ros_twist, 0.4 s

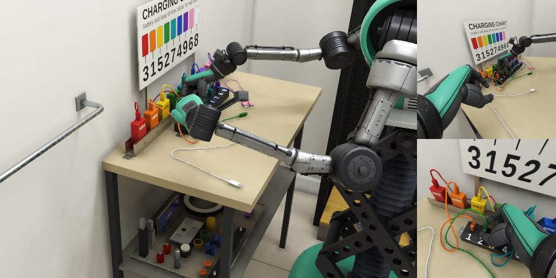R 603 61 59, 0 48 -88, 100 -1 0, 4, tips 16 34 124, 16 62 126, 6 44 65, -10 42 59, -22 40 54. L 456 304 163, 7 -62 -78, -79 45 -42, 8, tips 15 -31 125, 15 -64 125, 6 -44 74, -10 -40 66, -21 -39 60. Base. Camera 13 1311 744, 33 -80 -50, -91 -40 4

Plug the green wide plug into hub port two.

right_twist: {linear: {x: 0.000, y: 0.000, z: 0.000}, angular: {x: 0.00, y: 0.00, z: 0.00}}
right_gripper: {position: 0.011}
right_thumb: {thumb_x: 0.000, thumb_y: -0.008, thumb_z: 0.001}
right_index: {index_x: -0.001, index_y: 0.009, index_z: 0.001}
right_middle: {middle_x: 0.000, middle_y: -0.001, middle_z: 0.014}
right_ring: {ring_x: 0.000, ring_y: -0.001, ring_z: 0.011}
right_little: {little_x: -0.001, little_y: -0.002, little_z: 0.009}
left_twist: {linear: {x: 0.000, y: 0.000, z: 0.000}, angular: {x: 0.00, y: 0.00, z: 0.00}}
left_gripper: {position: 0.008}
left_thumb: {thumb_x: 0.000, thumb_y: 0.000, thumb_z: 0.000}
left_index: {index_x: 0.000, index_y: 0.000, index_z: 0.000}
left_middle: {middle_x: 0.000, middle_y: 0.000, middle_z: 0.000}
left_ring: {ring_x: 0.000, ring_y: 0.000, ring_z: 0.000}
left_little: {little_x: 0.000, little_y: 0.000, little_z: 0.000}
cmd_vel: {linear: {x: 0.000, y: 0.000}, angular: {z: 0.000}}
